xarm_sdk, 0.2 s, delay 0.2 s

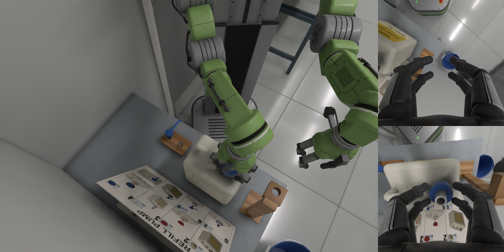R 504 -98 985, 0 0 -100, 61 79 0, 45, tips 19 -31 146, 18 30 146, -18 31 147, -18 -31 146. L 499 123 1030, 0 0 -100, 4 100 0, 32, tips 18 24 147, 18 -24 147, -18 -24 147, -18 24 147. Base. Camera 689 -198 1657, -43 -3 -90, 1 100 -4
right.set_servo_cartesian([503.7, -97.6, 985.4, -179.8, 0.0, 142.4])
right.set_gripper_position(304)
right.move_thumb(18.5, -30.8, 146.5)
right.move_index(18.4, 30.4, 146.4)
right.move_middle(-18.4, 30.6, 146.7)
right.move_ring(-18.4, -30.6, 146.3)
left.set_servo_cartesian([499.5, 122.9, 1029.7, 180.0, 0.2, 177.6])
left.set_gripper_position(214)
left.move_thumb(18.4, 24.1, 146.8)
left.move_index(18.4, -23.8, 146.7)
left.move_middle(-18.4, -23.8, 146.6)
left.move_ring(-18.4, 23.8, 146.7)
base.move(0.0, 0.0, 0.0)

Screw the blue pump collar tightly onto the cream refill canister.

right.set_servo_cartesian([504.3, -98.1, 986.3, -179.9, -0.2, 189.0])
right.set_gripper_position(303)
right.move_thumb(18.5, -31.0, 146.7)
right.move_index(18.4, 30.1, 146.4)
right.move_middle(-18.4, 30.2, 146.7)
right.move_ring(-18.4, -31.2, 146.2)
left.set_servo_cartesian([499.4, 123.1, 1029.7, 179.9, 0.3, 177.6])
left.set_gripper_position(216)
left.move_index(18.4, -23.8, 147.2)
left.move_middle(-18.4, -24.1, 146.7)
left.move_ring(-18.4, 24.1, 146.8)
